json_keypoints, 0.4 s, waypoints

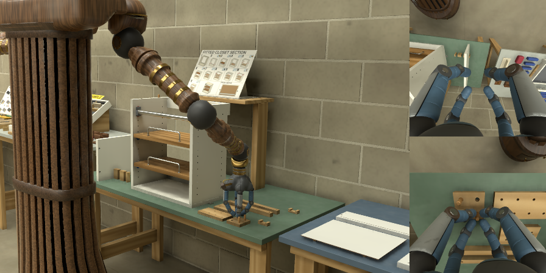R 458 -551 41, 0 0 -100, 79 62 0, 18, tips 0 -18 179, 19 0 179, 0 20 179, -19 0 179. L 423 551 618, 20 0 -98, -69 71 -14, 50, tips 0 35 178, 35 0 179, 0 -35 178, -35 0 178. Base. Camera -1280 -1633 726, 79 58 -16, 59 -80 2
{"right": {"points": [457.5, -551.2, 161.4, 442.8, -562.4, 41.3, 472.6, -538.9, 41.5], "thumb": [0.0, -17.8, 179.3], "index": [19.1, 0.4, 179.0], "middle": [-0.2, 19.7, 178.8], "ring": [-19.3, -0.1, 179.4]}, "left": {"points": [398.8, 550.5, 736.0, 398.8, 575.6, 613.5, 447.3, 525.9, 623.4], "thumb": [0.0, 34.8, 178.4], "index": [34.9, -0.4, 178.5], "middle": [-0.1, -35.0, 178.4], "ring": [-34.5, -0.2, 178.4]}, "base": [0.0, 0.0, 0.000]}

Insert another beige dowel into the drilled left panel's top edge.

{"right": {"points": [457.3, -551.1, 161.4, 449.7, -556.8, 41.4, 465.5, -544.4, 41.5], "thumb": [0.0, -8.3, 179.4], "index": [10.5, 0.4, 179.3], "middle": [-0.2, 11.9, 179.0], "ring": [-9.0, -0.1, 179.6]}, "left": {"points": [398.5, 550.4, 736.2, 398.4, 575.5, 613.7, 447.1, 525.7, 623.6], "thumb": [0.0, 34.7, 178.4], "index": [35.2, -0.3, 178.7], "middle": [-0.2, -35.1, 178.3], "ring": [-34.1, 0.5, 178.4]}, "base": [0.1, 0.0, 0.000]}
